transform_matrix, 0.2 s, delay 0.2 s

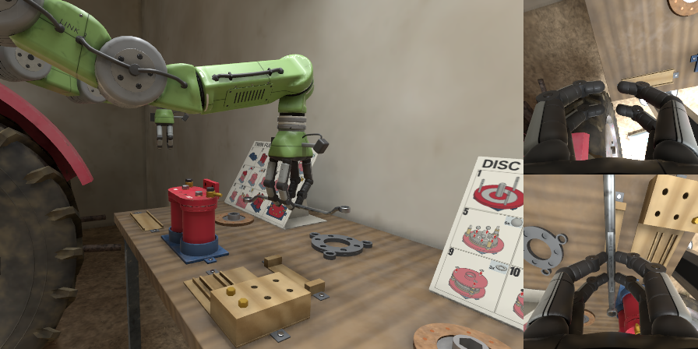R 597 -222 962, 0 1 -100, -98 -18 0, 6, tips 18 -10 145, 18 12 146, -18 11 146, -18 -10 146. L 529 458 1032, 0 0 -100, -24 -97 0, 15, tips 19 15 131, 18 -16 131, -18 -15 131, -18 16 131. Base. Camera 195 -734 1109, 54 83 -14, 84 -54 2
right matrix: 0.177 -0.984 -0.001 0.597 -0.984 -0.177 0.012 -0.222 -0.012 -0.001 -1.000 0.962; gripper: 0.006; thumb: 0.018 -0.010 0.145; index: 0.018 0.012 0.146; middle: -0.018 0.011 0.146; ring: -0.018 -0.010 0.146
left matrix: 0.972 -0.236 -0.005 0.529 -0.236 -0.972 -0.003 0.458 -0.004 0.004 -1.000 1.032; gripper: 0.015; thumb: 0.019 0.015 0.131; index: 0.018 -0.016 0.131; middle: -0.018 -0.015 0.131; ring: -0.018 0.016 0.131
base: 0.000 0.000 0.000

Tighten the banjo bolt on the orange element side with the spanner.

right matrix: 0.677 -0.733 -0.062 0.601 -0.732 -0.680 0.049 -0.147 -0.078 0.012 -0.997 0.995; gripper: 0.000; thumb: 0.018 0.016 0.129; index: 0.018 -0.027 0.119; middle: -0.018 -0.028 0.119; ring: -0.018 0.029 0.119
left matrix: 0.972 -0.236 -0.004 0.529 -0.237 -0.972 -0.003 0.458 -0.004 0.004 -1.000 1.032; thumb: 0.019 0.016 0.131
